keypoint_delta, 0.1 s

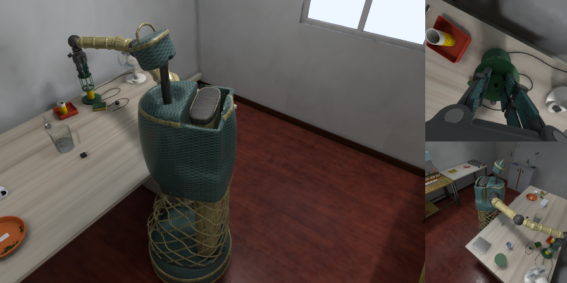R -918 1121 2052, 0 100 0, 49 0 87, 29. Base. Camera 1350, 0 65 76, 100 0 0

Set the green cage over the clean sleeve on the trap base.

R500530500514500525485500475 B500500500
